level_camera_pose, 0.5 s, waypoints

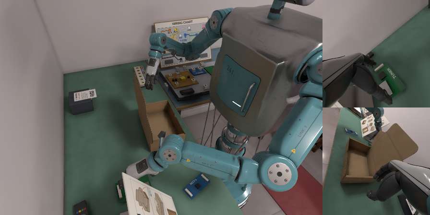R -35 575 806, 0 100 0, -38 0 -93, 40, tips 15 20 124, 21 74 125, 4 75 125. L -75 659 336, -5 99 11, 95 1 33, 96, tips 15 11 124, 21 -104 125, 4 -104 125. Base. Camera 728, 1 67 74, 100 -1 0
R491644452500600500462500407040t500500500i500500500m500500500 L481665334495599511595501533096t500500500i500500500m500500500 B500500500

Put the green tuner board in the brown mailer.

Rt501500500i500501500 L480676334496599512594500534096
